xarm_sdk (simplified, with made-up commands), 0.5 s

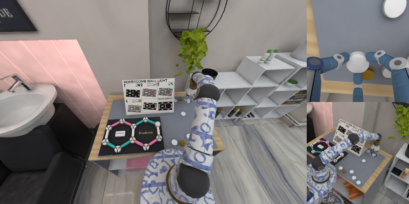R 636 -216 78, 0 -1 -100, 41 91 0, 34, tips 0 -25 145, 21 12 146, -23 13 146. Base. Head -4 47. Camera 20 145 748, 68 -5 -73, -7 -100 0
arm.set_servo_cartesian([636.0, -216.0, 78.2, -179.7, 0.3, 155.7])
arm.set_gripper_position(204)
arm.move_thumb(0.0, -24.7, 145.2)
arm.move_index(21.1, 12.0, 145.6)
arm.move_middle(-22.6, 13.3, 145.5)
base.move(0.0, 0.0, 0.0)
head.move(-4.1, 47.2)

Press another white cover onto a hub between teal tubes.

arm.set_servo_cartesian([543.1, -158.1, 132.7, -179.5, 0.4, 182.7])
arm.set_gripper_position(116)
arm.move_thumb(0.0, 9.1, 124.8)
arm.move_index(-19.5, -10.9, 111.9)
arm.move_middle(19.1, -11.0, 112.2)
base.move(0.0, 0.1, 0.0)
head.move(-4.2, 47.1)
